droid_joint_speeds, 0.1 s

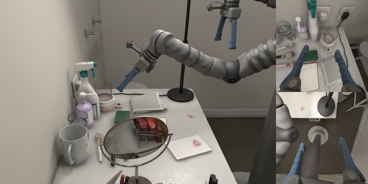R joints 103 19 -87 122 -111 108 -138, 340 0 303, 0 0 -100, 45 -89 0, 124. L joints 44 -14 25 85 136 101 125, 744 278 173, 64 -4 -77, -3 -100 3, 99. Camera 431 1202 637, 24 -85 -47, -96 -27 0

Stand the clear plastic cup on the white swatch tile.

[0.00, 0.00, 0.00, 0.00, 0.00, 0.00, 0.00, 0.00, 0.08, 0.00, 0.07, -0.48, 0.49, -0.72, -0.06, 0.20]
